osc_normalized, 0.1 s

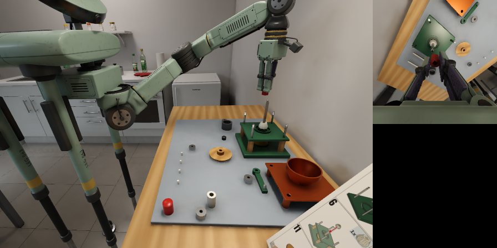R 793 3 269, -1 0 -100, -80 -60 1, 20. Base. Camera 551 -617 429, -7 89 -45, 100 6 -4

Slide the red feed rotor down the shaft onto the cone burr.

[0.005, 0.010, -0.016, 0.002, 0.001, 0.006, 0.83, 0.000, 0.000, 0.000]
